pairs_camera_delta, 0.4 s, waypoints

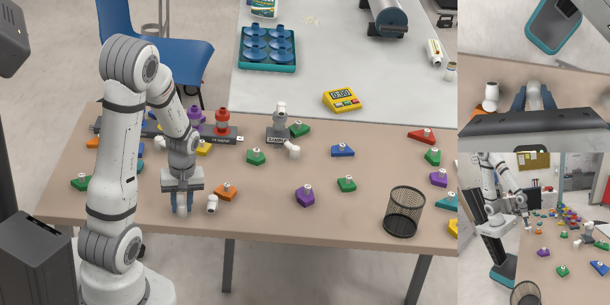R -127 147 1646, -5 81 59, -98 6 -17, 29. Base. Camera 1109, 5 -81 -58

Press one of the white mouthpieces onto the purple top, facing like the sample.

position x=+3 y=-46 z=-29 grip=-14 | base forward=+0 left=+0 turn_left=+0.0
